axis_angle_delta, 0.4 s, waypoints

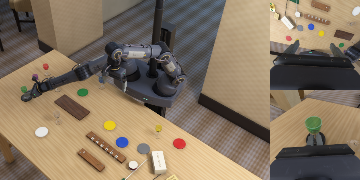R 530 -702 839, 39 -78 -49, -90 -45 0, 7. L 513 29 1277, 0 0 -100, 0 -100 0, 110. Base. Camera 1465 656 2346, -64 -34 -69, -50 86 4

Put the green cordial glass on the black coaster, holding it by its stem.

right position: 0.0 0.0 -0.1; rotation: 0.93 0.33 0.16 0.2; gripper: 3.0
left position: 0.0 0.0 0.0; rotation: -0.73 -0.69 0.04 0.1
base: 0.0 0.0 0.0
